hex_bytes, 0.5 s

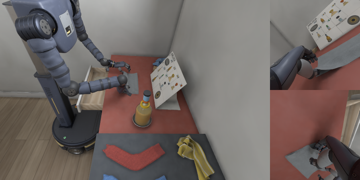R -1 776 827, 50 52 69, -68 73 -6, 25, tips 15 27 124, 21 67 125, 4 67 125, -13 68 121, -28 70 109. L -10 777 1058, 61 79 5, -79 61 -7, 27, tips 15 -26 124, 21 -68 126, 4 -68 125, -12 -68 122, -27 -70 109. Base. Camera 1572, 6 69 72, 100 -8 0

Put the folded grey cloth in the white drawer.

83B88B706800800800BC180080080080080080080080080080080080080080080072A8A776E800800800B86800800800800800800800800800800800800800800800800800800
